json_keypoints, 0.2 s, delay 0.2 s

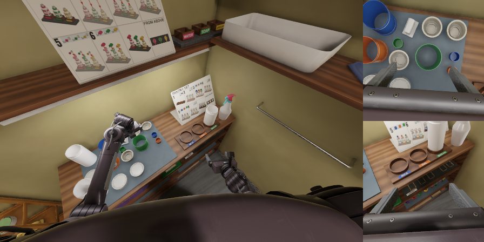R 363 -238 986, 78 0 -62, 0 -100 0, 104. L 547 248 1000, 26 16 -95, 53 -85 0, 108. Base. Head -7 53. Camera 130 -8 1649, 60 -7 -80, -12 -99 0
{"right": {"points": [268.9, -237.7, 1060.2, 362.9, -175.7, 985.7, 363.1, -299.5, 985.9]}, "left": {"points": [514.9, 228.8, 1114.1, 580.7, 194.1, 1000.2, 512.3, 302.9, 999.9]}, "base": [0.0, 0.0, 0.000], "head": [-0.120, 0.919]}

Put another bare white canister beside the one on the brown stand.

{"right": {"points": [268.3, -237.1, 1060.4, 362.4, -175.2, 986.0, 362.6, -298.9, 986.2]}, "left": {"points": [514.4, 229.0, 1114.2, 580.3, 194.5, 1000.3, 511.9, 303.2, 1000.1]}, "base": [-82.1, 45.7, 0.215]}
